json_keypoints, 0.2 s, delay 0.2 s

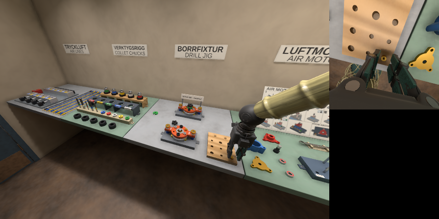R 498 -368 56, -1 0 -100, -39 -92 1, 30. Base. Head -2 31. Camera 140 -4 536, 86 -4 -51, -4 -100 0
{"arm": {"points": [499.0, -367.6, 176.1, 507.8, -344.9, 55.9, 488.4, -391.1, 56.2]}, "base": [0.0, 0.0, 0.000], "head": [-0.042, 0.538]}

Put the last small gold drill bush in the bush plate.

{"arm": {"points": [500.0, -367.3, 158.2, 506.4, -350.1, 38.1, 491.7, -385.2, 38.4]}, "head": [-0.040, 0.538]}
